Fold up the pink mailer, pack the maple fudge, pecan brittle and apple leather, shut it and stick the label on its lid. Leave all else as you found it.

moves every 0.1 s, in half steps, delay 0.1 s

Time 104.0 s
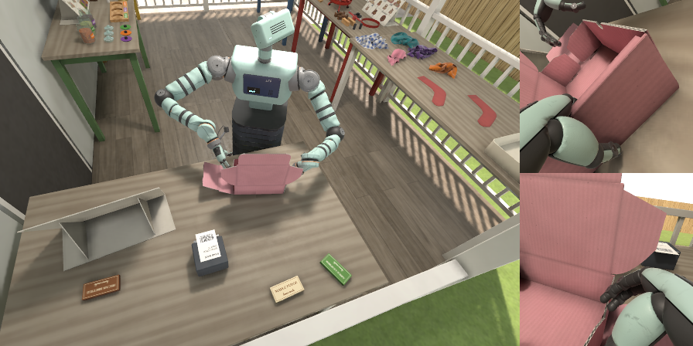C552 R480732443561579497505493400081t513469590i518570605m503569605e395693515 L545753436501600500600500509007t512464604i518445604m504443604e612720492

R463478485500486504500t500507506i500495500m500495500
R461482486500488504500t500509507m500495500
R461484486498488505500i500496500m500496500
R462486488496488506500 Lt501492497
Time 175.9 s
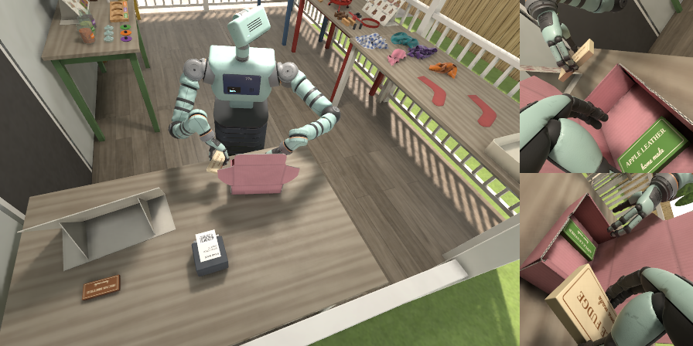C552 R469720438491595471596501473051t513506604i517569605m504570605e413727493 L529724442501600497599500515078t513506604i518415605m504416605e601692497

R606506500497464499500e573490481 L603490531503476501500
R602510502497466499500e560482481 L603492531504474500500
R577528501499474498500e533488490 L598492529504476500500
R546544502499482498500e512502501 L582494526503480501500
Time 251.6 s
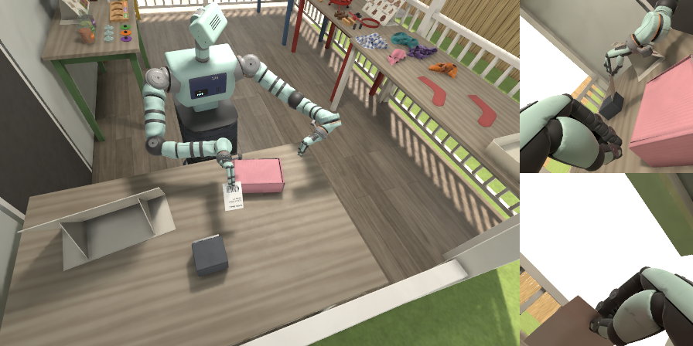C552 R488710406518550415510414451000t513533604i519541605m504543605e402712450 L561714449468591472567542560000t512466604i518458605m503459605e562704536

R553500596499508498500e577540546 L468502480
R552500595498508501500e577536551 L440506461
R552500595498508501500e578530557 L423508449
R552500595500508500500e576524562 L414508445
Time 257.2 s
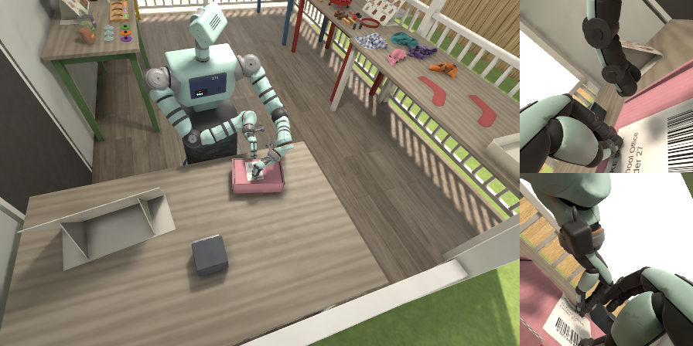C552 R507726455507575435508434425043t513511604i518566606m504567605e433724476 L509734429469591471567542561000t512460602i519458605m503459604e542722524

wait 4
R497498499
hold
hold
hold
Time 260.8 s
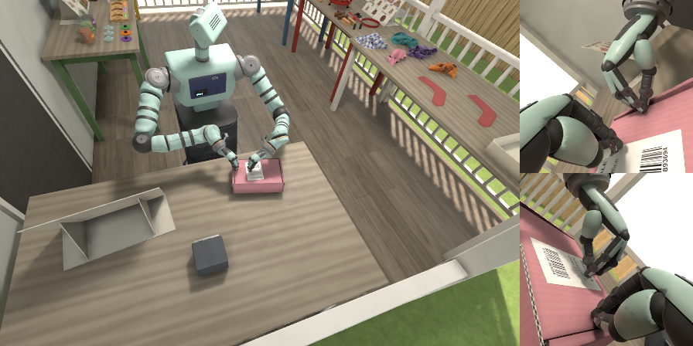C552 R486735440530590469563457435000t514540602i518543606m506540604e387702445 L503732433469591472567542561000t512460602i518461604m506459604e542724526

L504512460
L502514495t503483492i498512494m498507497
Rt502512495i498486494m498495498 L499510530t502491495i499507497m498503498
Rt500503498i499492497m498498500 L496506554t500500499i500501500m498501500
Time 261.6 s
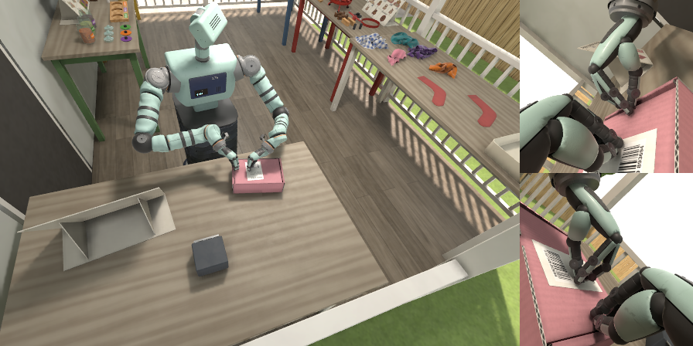C552 R486735441530590469563457435000t512538602i519543606m503540604e388702445 L502735443470590470566543561000t510462602i519460605m503457606e544728535

Rt503519490i497482491m501493496 L528494528t504483492i498511495m501508496
L556482487t505479490i498513493m501510495e518478491
L558480446i499512493e504470455
Rt504516492m502493497 L547488420i501512493m502509495e492466430
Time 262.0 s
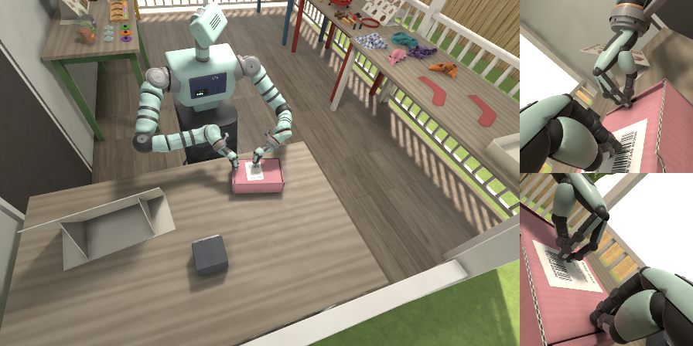C552 R487735441530590469563457435000t511541600i518539604m502539603e388702445 L512732444469590471566543561000t509460601i516464603m501458605e548725537

L529498416e480470425
Rt505516492 L512506427t507481491i500512494m503509495
L502512459
Rt504513493i499488494m502494498 L499514494t505484492i500510495m503508496
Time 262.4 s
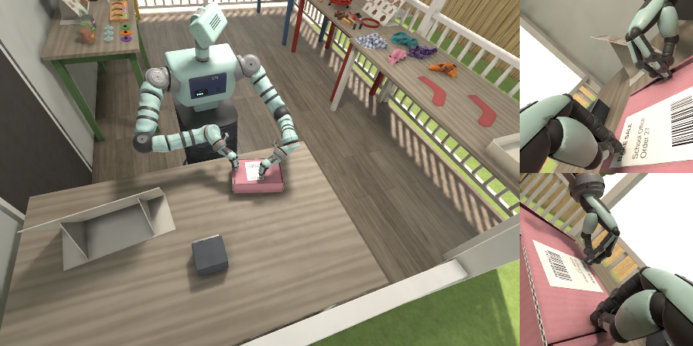C552 R487735441530590469563457435000t511542601i517539604m502540603e388702445 L516734429468591471567543561000t510459602i517463604m502458606e544720524

Rt502505497i500494497m501497499 L497510529t503492496i501505498m501505497
Rt501497500i501499500m501499501 L494506555t502500499i502499500m500503498
Rt500494501i502502501m500502502 L490506568t501503501i502498501m500504499
L490508572t501504501
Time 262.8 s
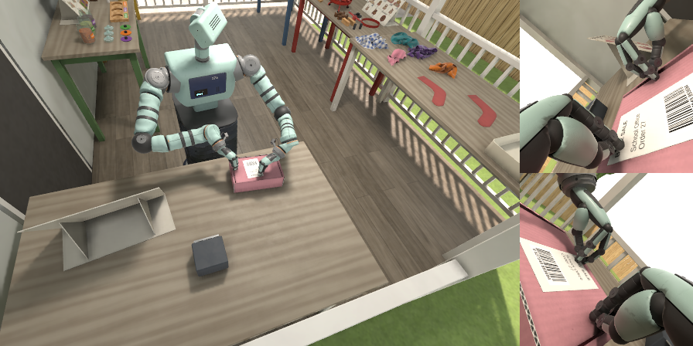C552 R486735441530590469563457435000t512539601i519540605m503538602e387702445 L515734436470590470566543562000t510459601i519463604m502456606e546723530

L488508573t501500500i499500500m501505499
Rt499501500i499497499m499503503 L488510569
Rt501510496i498490496m500500501 L492510542t502499500m502504497
Rt502519491i497484492m500497499 L496510515t502498500i499502499m502505497
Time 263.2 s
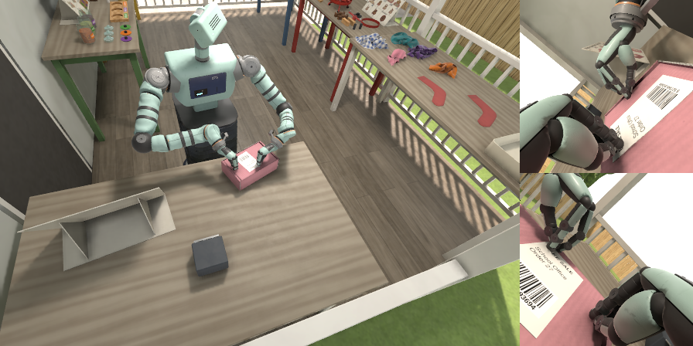C552 R486735441530590469563457435000t512539601i520540605m503537602e387702445 L514734451470590469566543561000t510460601i519461604m501455607e550727545

Lt503497500i499503499
Ri496488494 Lt503496499i499504498
R497502499t504515492 L497504504i498505498m502507497
R492472502501500502500t504507497i500495497m501501501e498478492 L505476509t503503501i499500500m501502498
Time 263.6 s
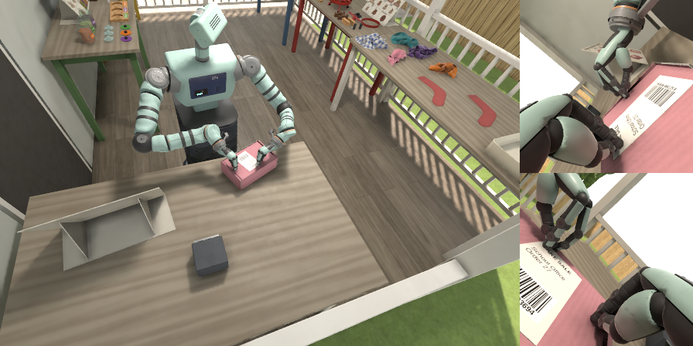C552 R486735441530590470563457435000t511542600i517538604m503538602e387702445 L514734451469590470566543561000t510458601i519461604m502455607e551727545

R488434511501496502500t502490503i501511502m501514503e495456485 L518446518t502515503i500489502m500493500
R482414531504484504500t502477504i501519502m501520502e487438484 L546440528t503521503i501481501m500487500
R479414547507474510500t501475504i502521502m500520503e478426484 L569452539t503521503i501480501m500485500
R479418551509468513500i501515501m500512501e478420487 L582462542i499486499m501490499
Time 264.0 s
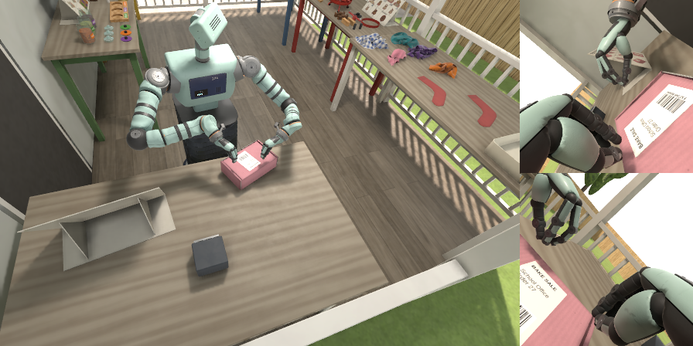C552 R483721445529592474569461439006t512532603i518550606m503551605e386694442 L521725456469591471566542562011t512472604i519451607m503447606e556722548

R479422551509466513500t500491501i499507499m500506500e480418492 L586470542i499492499
R480426548509468513500 L586472542
R482434545508472512500 L583472541m500499500
R488458529505482506500 L578472539e517474525
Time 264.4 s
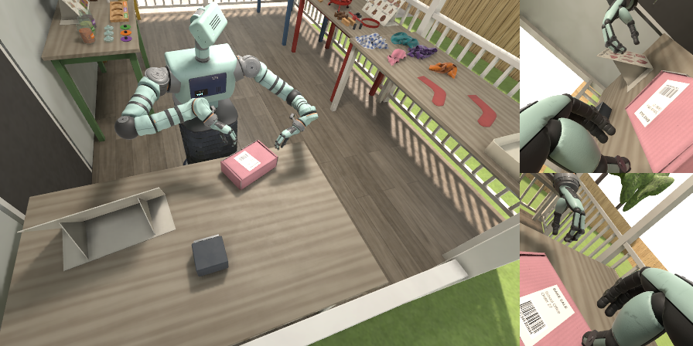C552 R478705456525596486585471456030t512518605i518560605m503560605e381676440 L541718465469590471566543561029t513481605i518440605m504440605e563715556

L566476534
L539488519
L512496505
hold
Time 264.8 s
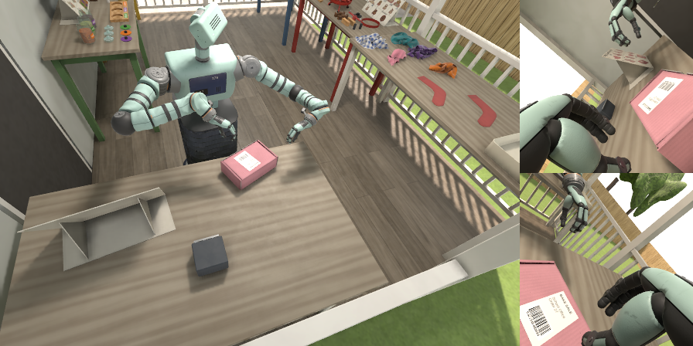C552 R478701459524596489588474461030t513518605i517560605m503560605e379671440 L552714470469590471566543561029t513482605i518439605m504440605e566710561

R499498503
hold
hold
L499500503
hold
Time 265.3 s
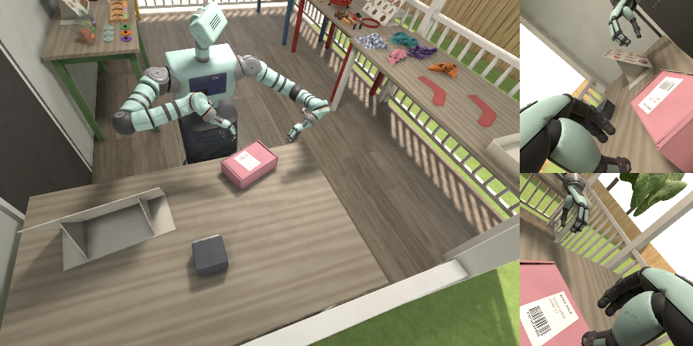C552 R478701459524596489588474461030t513518605i517560605m503560605e380671440 L552714471469591471566542562029t513482605i518439605m504440605e566710561

L498500501
hold
hold
R501518488499504498500t500505500i500498500m500497500 L474504488500496500500t500496500i500503500m500503500
R505538475497508495500t500507500i500496500m500495500 L449508474500494500500t500493500i500505500m500505500
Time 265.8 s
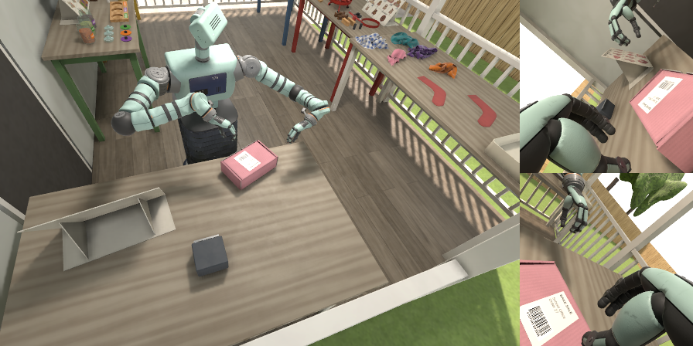C552 R478702458524596489588473460030t513518605i517560605m503560605e379673440 L552714470469591471566542562029t513482605i518440605m504440605e565710560

R508550467495510491500 L434512466500492500500i500505500m500505500
R509554464495510489500t500506500i500496500m500495500 L427514463500490500500t500494500i500505500m500505500
R511556463495510489500t500505500i500496500m500495500 L426512464500490500500t500495500i500505500m500505500
R511558463493512490500t500505500i500496500m500495500 L426512464500490500500t500495500i500505500m500505500
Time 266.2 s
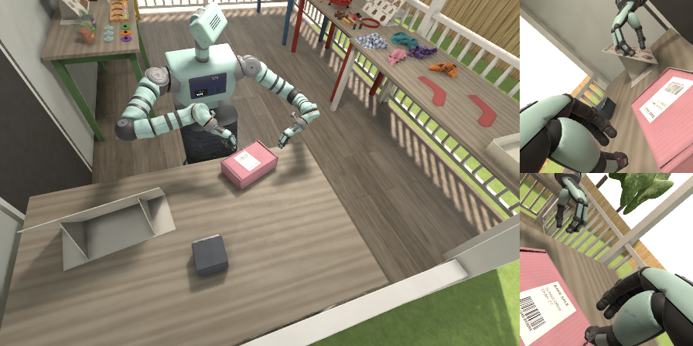C552 R480713450529594484583467455018t513525605i517556605m503555605e378686441 L537718462471591470562542566016t513474605i518445605m504445605e562715555

R509558464493512490500t500505500i500496500m500495500 L427514463498490501500t500494500i500506500m500505500e476528465
R509556464493512490500t500505500i500496500m500495500 L427514463498490501500t500494500i500506500m500505500e472530463
R507552474495508491500t500505500i500496500m500495500 L425514462500490500500t500494500i500506500m500505500e471524461
R504548485497506495500t500505500i500495500m500495500 L425514462499490498500t500494500i500506500m500505500e469522460
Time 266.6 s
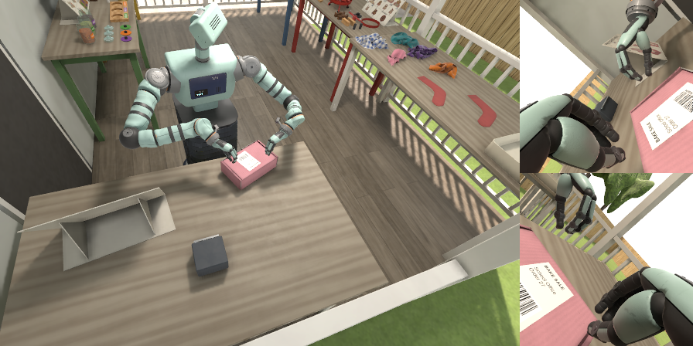C552 R483726442534591478576460449007t513531605i517551605m503549605e378698444 L521721453473591467557542571004t513468605i518452606m504451605e557720547

R502538495t500506500i500495500m500495500 L428518465497490499500i500506500m500505500e464526460
R500528500i500495500m500495500 L435528465498492501500t500496499i500503499m500501500e461530464
R499520503i500495500 L453540470500494500500t501488495i499509496m500504498e461530475
R498518501t500502499i500497500m500499500 L469548480t500492497i499506498m500503499
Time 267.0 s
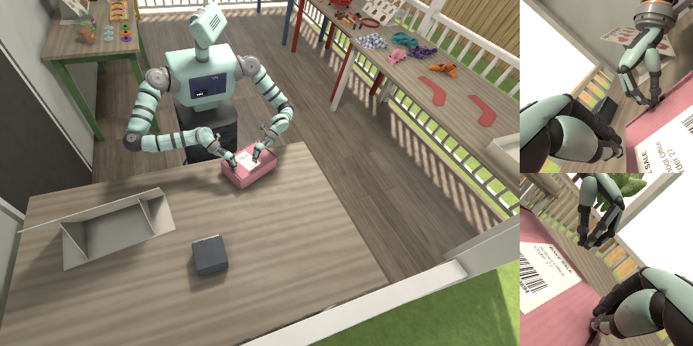C552 R483734441535591476575458448000t513536605i517546605m503544606e378702446 L507726446476591466552542574000t513465605i518456606m504456606e551725541

R500518500t501510496i500493497m501496498 L487544491t500496499i500502500m500501500
R500518500t502516492i499488494m501493496 L500532500
Rt504525486i498482490m501488494 L520516517
Ri498483491 L537512533t502491497i499508497m500503498
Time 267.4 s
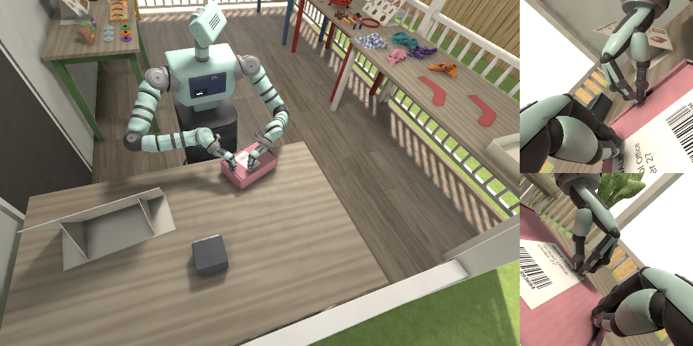C552 R483735441535590475574457449000t512540604i518545605m504545605e378703446 L504734443476591465551542575000t512462604i518456606m503456605e546729540

Rt504522488i498484492m501489496 L545508540t502488494i498515494m501507497
Rt504519489 L540504540t502485491i498518492m501509495
R500514500503500501500 L514492522t503483491i498519492
L479482502t504480489i499519491m500510495
